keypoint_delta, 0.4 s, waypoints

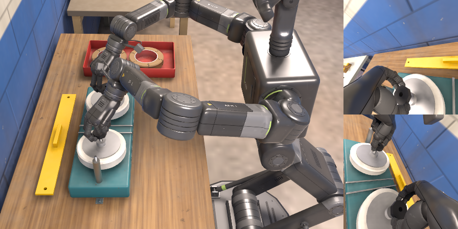R -204 887 1097, 0 100 0, -71 0 -71, 35, tips 15 20 124, 24 69 125, 6 70 125, -10 43 56, -22 42 51. L -199 888 870, 0 100 0, 71 0 71, 35, tips 15 -21 124, 23 -70 126, 6 -71 125, -10 -42 56, -22 -42 51. Base. Camera 1851, 2 68 73, 100 -4 0

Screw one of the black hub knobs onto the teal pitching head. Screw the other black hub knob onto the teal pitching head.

R498510498490500490509500510t501519495i499491498m500490497r500500500l501499501 L500509500489501490510501511t502474493i498514497m500511497r500500500l500500500 B500500500
